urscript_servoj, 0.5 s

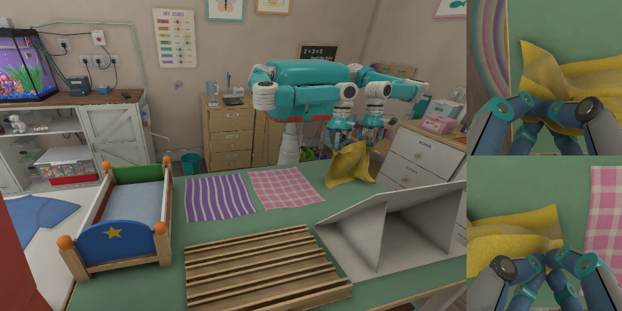R joints 82 38 -66 101 -105 93 34, 478 -91 162, 21 0 -98, -70 -70 -14, 3, tips 0 -6 124, 10 0 123, 0 10 123, -7 0 123. L joints 83 32 -65 98 -106 93 34, 479 60 163, 21 -1 -98, 69 -71 16, 0, tips 0 6 121, 8 0 121, 0 -7 124, -9 0 123. Torso joints 393. Base. Camera 1100 -691 546, -84 23 -50, 25 97 3
servoj([1.4286, 0.6566, -1.1452, 1.7677, -1.8242, 1.6233, 0.5847]) # right
rq_move(250) # right
set_thumb([0.000, -0.006, 0.124]) # right
set_index([0.010, 0.000, 0.123]) # right
set_middle([0.000, 0.010, 0.123]) # right
set_ring([-0.007, 0.000, 0.123]) # right
servoj([1.4474, 0.5669, -1.1401, 1.7039, -1.8472, 1.6299, 0.5965]) # left
rq_move(255) # left
set_thumb([0.000, 0.006, 0.121]) # left
set_index([0.008, 0.000, 0.121]) # left
set_middle([0.000, -0.007, 0.124]) # left
set_ring([-0.009, 0.000, 0.123]) # left
set_torso([0.393])
set_base([0.000, 0.000, 0.0000])

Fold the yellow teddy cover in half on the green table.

servoj([1.3784, 0.6614, -1.1761, 1.8679, -1.8709, 1.6089, 0.6693]) # right
rq_move(255) # right
set_thumb([0.000, 0.030, 0.086]) # right
set_index([-0.035, 0.000, 0.067]) # right
set_middle([0.000, -0.034, 0.068]) # right
set_ring([0.035, 0.000, 0.068]) # right
servoj([1.3970, 0.5703, -1.1729, 1.8061, -1.8928, 1.6176, 0.6835]) # left
set_thumb([0.000, -0.025, 0.090]) # left
set_index([-0.032, 0.000, 0.072]) # left
set_middle([0.000, 0.037, 0.066]) # left
set_ring([0.033, 0.000, 0.070]) # left
